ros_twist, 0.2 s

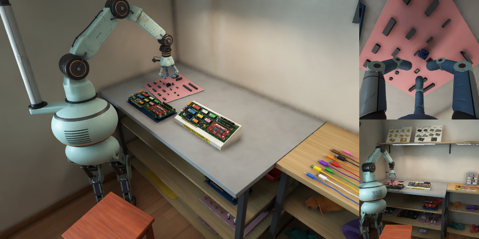R 302 -464 75, -1 1 -100, 63 -78 -1, 33, tips 0 -25 133, 21 13 132, -21 13 132. Base. Camera -1304 -469 805, 83 -2 -55, -7 -100 -6

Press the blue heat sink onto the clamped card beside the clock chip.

twist: {linear: {x: 0.034, y: -0.040, z: -0.006}, angular: {x: 0.00, y: 0.00, z: 0.00}}
gripper: {position: 0.034}
thumb: {thumb_x: 0.000, thumb_y: 0.000, thumb_z: 0.000}
index: {index_x: 0.000, index_y: 0.000, index_z: 0.000}
middle: {middle_x: 0.000, middle_y: 0.000, middle_z: 0.000}
cmd_vel: {linear: {x: 0.000, y: 0.000}, angular: {z: 0.00}}
